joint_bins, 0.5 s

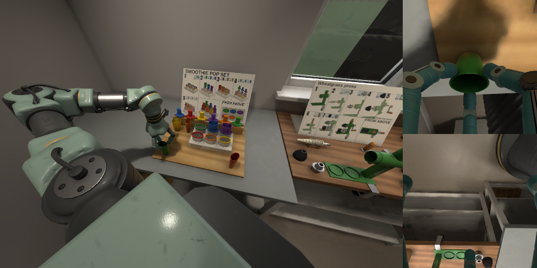R joints -1 126 -4 126 -83 78 97, 318 -410 257, 0 0 -100, 0 100 0, 142, tips 0 -82 147, 71 41 147, -71 41 147. L joints 92 98 -103 131 -128 98 -32, 264 457 93, 0 0 -100, 82 -57 0, 38, tips 0 27 147, 23 -13 147, -24 -14 147. Torso joints 357. Base. Head 41 47. Camera 83 53 591, 51 45 -73, 66 -75 0

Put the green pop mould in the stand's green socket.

128 128 128 128 128 128 128 255 128 128 128 128 128 128 128 128 128 129 128 132 128 129 132 126 33 128 125 127 123 131 126 133 131 126 128 128 128 128 128 128
